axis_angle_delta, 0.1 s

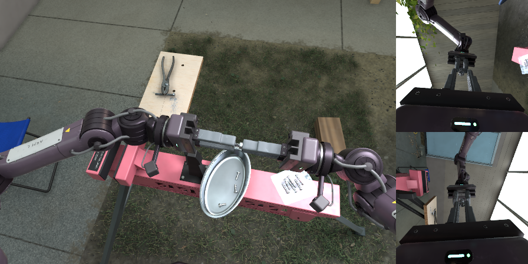R 450 -145 370, 0 100 0, -22 0 98, 12. L 451 -106 369, -1 -100 0, 17 -1 -98, 25. Camera 191 -131 878, 47 16 -87, 22 -97 -6

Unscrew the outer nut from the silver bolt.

right position: 0.0 0.0 0.0; rotation: 0.01 1.00 0.00 12.0; gripper: 0.0
left position: -0.1 -0.1 0.0; rotation: 0.00 -1.00 0.00 11.9
